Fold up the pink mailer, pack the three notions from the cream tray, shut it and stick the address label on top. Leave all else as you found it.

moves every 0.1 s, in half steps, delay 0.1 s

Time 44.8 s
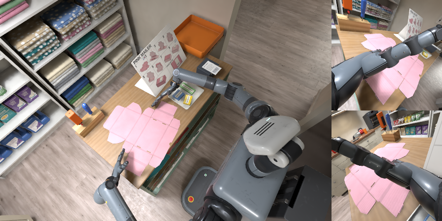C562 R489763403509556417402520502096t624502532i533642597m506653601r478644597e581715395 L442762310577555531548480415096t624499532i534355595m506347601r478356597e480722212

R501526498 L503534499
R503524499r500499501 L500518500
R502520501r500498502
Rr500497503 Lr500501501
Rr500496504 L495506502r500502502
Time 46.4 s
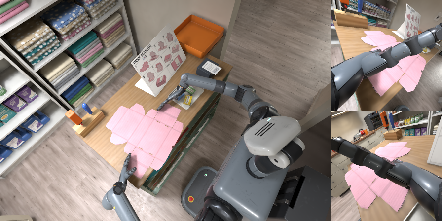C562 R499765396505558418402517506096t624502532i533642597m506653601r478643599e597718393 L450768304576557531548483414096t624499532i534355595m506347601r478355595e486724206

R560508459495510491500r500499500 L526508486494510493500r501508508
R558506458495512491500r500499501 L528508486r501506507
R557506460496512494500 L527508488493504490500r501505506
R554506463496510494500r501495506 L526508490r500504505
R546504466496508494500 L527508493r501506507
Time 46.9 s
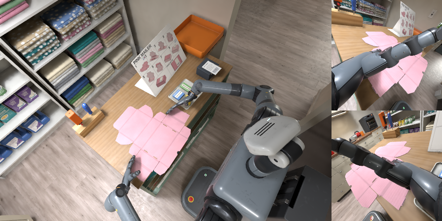C562 R515766385496557418403517517096t624502532i533642597m506653601r478647594e622714388 L455768301577557526543483411096t624499532i534355595m506347601r478354595e489723202

R537504471496508494500r501494507 L524506495494498493500r501508509
R516498479 L509500495r501510511
R495490487 L494492493
R485482493r500496505 L488486497
R487476499 L489480500r500503503
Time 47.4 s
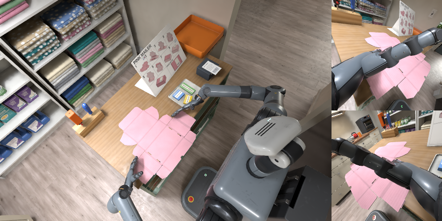C562 R519764379493557418404519521096t624502532i533642597m506653601r478641600e628712386 L457767299578557527543482412096t624499532i534355595m506347601r479360602e490722201

R490472502498500499500r500502498 L491474500r500497496e486486498
R495474502r500503497 L495472502r499494493e488486497
R499484502r500503496 L499482502
hold
hold
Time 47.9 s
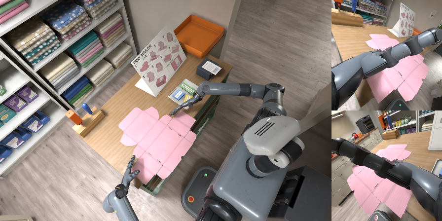C562 R517759380494556417404520521096t624502532i533642597m506653601r478644598e627710388 L456761300579556526543480412096t624499532i534355595m506347601r478357598e488720200

Lr500499499
R501502494500498500500 L497500501501498498500
R510504463502490505500 L488496501502494486500
R521508428504482511500 L479492502502490470500
R525512410505480513500 L473488501503488464500
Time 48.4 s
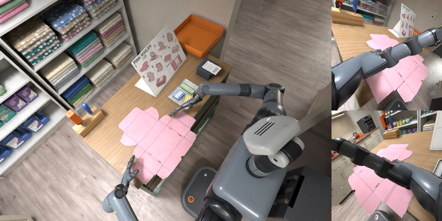C562 R518759377495556417403519518096t624502532i533642597m506653601r478644597e628710387 L455761300581552527544478413096t624499532i534355595m506347601r478356597e487720201

R523512410505478513500 L471488500502486466500
R524512412506478511500 L474488504500486465500
R523510414506478511500 L478488510499488464500
R522510413505478513500e507506490 L478486514497490463500
R519512414505478513500 L478486514496490465500
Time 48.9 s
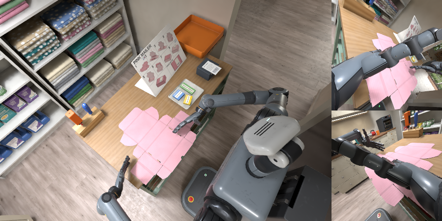C562 R525763351506562421400506497096t624502532i533642597m506653601r478644597e633713382 L448756302590520538543462418096t624499532i534355595m506347601r478356597e483723208

R518512416505478513500 L478488514496490465500
R518514416504478511500 L478490514497490463500
R515526423504476511500 L476490513497490463500
R508538438503476508500 L476492513496490465500
R501536463502484505500 L474494514496490465500
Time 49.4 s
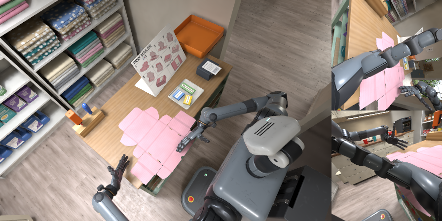C562 R529769329515566427403495476096t624502532i533642597m506653601r478644597e630719379 L441752306588492546535445424096t624499532i534355595m506347601r478356597e479723215

R498526490 L474494514497490463500
R499522502 L475496513497490463500
R499520502 L475498513496490465500
R499512502r500499502 L473500512494490464500
Rr500498504 L471502511494490464500
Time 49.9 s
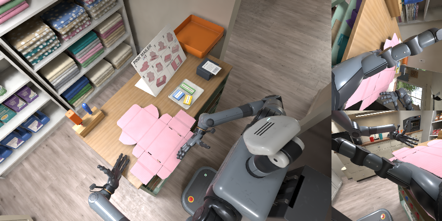C562 R529775326518567428405494471096t624502532i533642597m506653601r478644597e628722377 L435750310578468554522434429096t624499532i534355595m506347601r478356597e477724221

Rr500497504 L471502511497488463500
Rr500498503 L474504510497488463500
Rr500504495 L474506510496490465500
Rr500504495 L474508510496490465500
Rr500504495 L474510508497490463500
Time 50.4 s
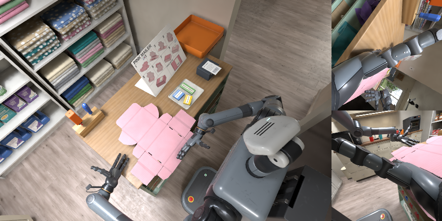C562 R529775326518567428404494471096t624502532i533642597m506653601r478642600e628722377 L427750313558448562504426433096t624499532i534355595m506347601r478356597e475725227

Rr500503495 L479510512496492465500
Rr500503495 L510508542496506479500
Rr500503495 L541504574501520494500e487498549
Rr500500499 L557502592503526499500
Rr500497504 L559502592500528500500
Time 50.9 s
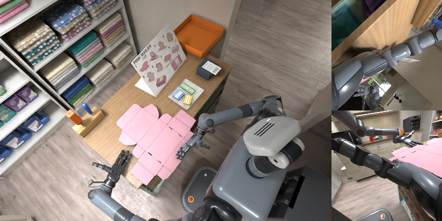C562 R529775326518567428404494471096t624502532i533642597m506653601r478647592e628722377 L428752325548437561484425436096t624499532i534355595m506347601r478356597e473725239

L562502591500528500500
R497496501r500497505 L559502584500526500500
R485472504503508503500r500496505 L538500552500516500500
R470450508509516509500r500496505 L513500519
R465468509517516516500r500499501
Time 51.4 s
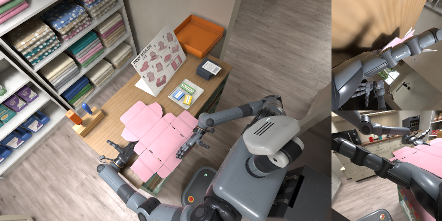C562 R527772328514569429403493475096t624502532i533642597m506653601r478643598e630720378 L442752344559437550470425440096t624499532i534355595m506347601r478356597e472724254

R463498510521514522500r500502498
R464516512522514525500 Lr500500501
R462520516523512526500 Lr500501502
R461522518525512527500 Lr500501501
R460522517525512527500
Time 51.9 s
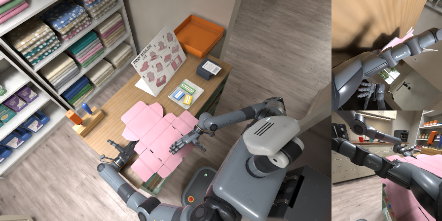C562 R517772331492581442404479483096t624502532i533642597m506653601r478644598e631723374 L442752343559437550471425440096t624499532i534355595m506347601r478356598e472724254

R460522515524512524500 Lr500499499
R462524516522512523500 Lr500499498
R475526511515508516500 Lr500499499
R491530505
R499532502
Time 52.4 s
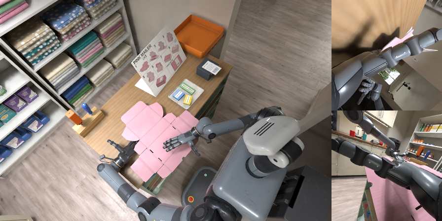C562 R507779336471587460408463487096t624502532i533642597m506653601r478644597e630730365 L442752343559437550471425440096t624499532i534355595m506347601r478356598e472724254

R500532500
R501532498 Lr500499498
R502532501r500499501 Li500497495r500498496
R502524501 Lr500497495
Rr501494507 Li500497495
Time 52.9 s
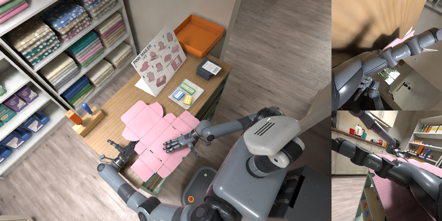C562 R506786336469587461409461487096t624502532i533642597m506653601r478649591e628731366 L442752343559437550471425440096t624499532i534355594m506347601r478356597e472724254

Rr501491511 Li500497495r500497497
Lr500500501
Rr501491511 Li500497495r500503504
Rr501491511 Li500497495r500503505
R502512501r501491511 Li500497495
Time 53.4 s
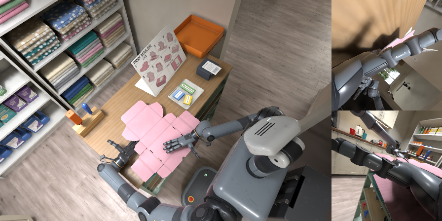C562 R506787337467586462409460486096t624502532i533642597m506653601r478649591e628731366 L442752343559437550471425440096t624499532i534353591m506347601r478357598e472724254

R502514501 Li500497495r500500501
R502516501 Li500497495r500499498
Li500497495r500496495
Rr501491511 Li500497495r500496495
hold
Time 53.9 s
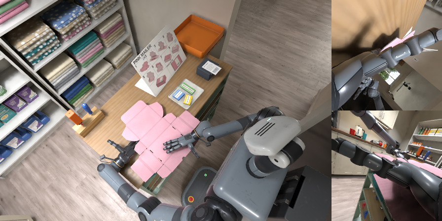C562 R506787336466586462410459486096t624502532i533642597m506653601r478649590e628731366 L442752343559437550471425440096t624499532i534352589m506347601r478356598e472724254

Rm500499501 Li500499498r500496495
Li500501502r500496495
Rm500499502 Li500503505
Rm500498503 Li499504506
L500502504500502500500i499505507
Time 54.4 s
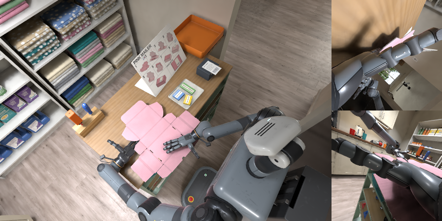C562 R506787336466586462410459487096t624502532i533642597m506653601r478649590e628731366 L442752343559437550471425440096t624499532i534351589m506347601r478354596e472724254

L505494522501512503500i499505507
Rm500499501 L512484543502520505500i499505506
Rm500501498 L522472549502522505500i500503503r500497495
Rm500503496r501491511 L526458534502518505500i500499498r500497495
Rm500503495r501491511 L528450515504514506500r500497495
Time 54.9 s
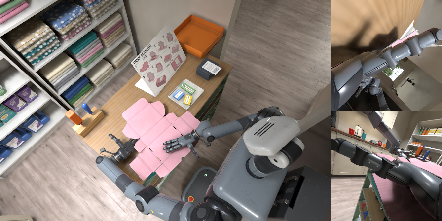C562 R506787337466586462410459487096t624502532i533642597m506653601r477650589e628731366 L444749349566438543466425443096t624499532i533358598m506347601r478352592e469717266

Rm500501499r501491511 L533446495503508508500i500497496r500497495
Rm500498502r501492512 L539444482501504507500r500497495
Rm500497504r501492512 L548452471502502505500i500501501r500497496
Rr501492512 L556464464500502504500
Rm500498503r501493512 L560484459498502504500i500502502r500502503
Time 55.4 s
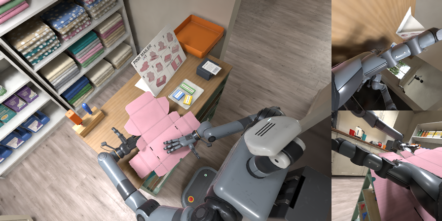C562 R507787336464586463411456487096t624502532i533642597m506654600r477654582e629730366 L454737346574444537470423444096t624499532i534356594m506347601r477348586e471723249

R494520508m500499501r501493512 L561500457498502504500r501508512
L560516459499504502500r501508512
L561530462498504499500r501508512
Rr501493512 L557542466499504497500r501509511
Rr501492512 L557550471498506495500
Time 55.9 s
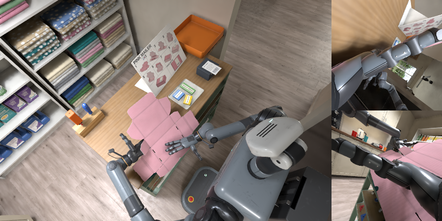C562 R509787334461585465413453483096t624502532i533642597m506652602r477654583e631729366 L466737335581454535480421442096t624499532i533358596m506347601r477350588e477728231

Rr501492512 L548538486496504489500r501508510
L529518500496502485500r500504506
Rr501492511
Rr501492511 L520498509m500502503r500503505
Rr501491511 L501476522494500475500m500503505r500503505
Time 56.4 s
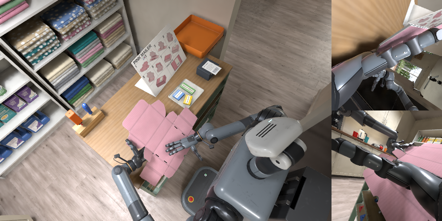C562 R508787334460585465414452482096t624502532i533642597m506652602r477650589e630729367 L471744330585459533485421441096t624499532i533358596m506347601r478351591e480729227

L477454540492498468500m500504505
Rr501492511 L455450556494496469500
Rr501492512 L441462559497496472500
Rr501493512 L443484538506498487500m500497496r501509511
Rr501493512 L455504513514498504500r501509511
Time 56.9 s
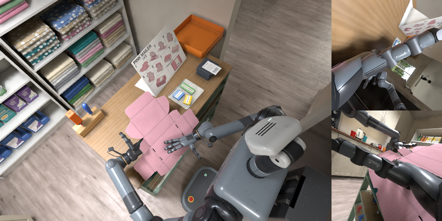C562 R506786337460585465413453485096t624502532i533642597m506652602r477657577e630730367 L462736340578449535475422443096t624499532i533358596m506351606r477350589e475727238

Rr501493513 L467518496519498517500r501509511
Rm500497504r501493513 L475528487521498522500r501508509e492492514
L476534485522498523500i500502503r501507508e493492510
L476536480522498525500i500503505r500504504
Rm500495507r501493512 L484534468526502536500r500498498
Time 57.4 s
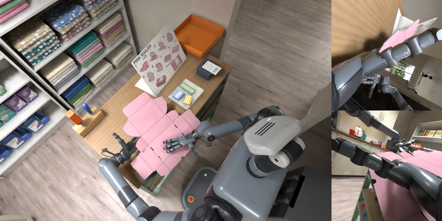C562 R506787337465586462410458487096t624502532i533642597m506656598r477656577e628731366 L454742339585455528486431429096t624499532i533357596m506348602r479361602e472725245

Rm500494508r501493512 L494532455531504547500r499495494
Rm500491510r501493512 L495536447535506553500i500501501r499494494
Rm500494507r501493512 L493538448535506553500i500496495
Rm500498503r501492512 L488540453535508553500
Rm500497503r501492512 L486542459535508553500
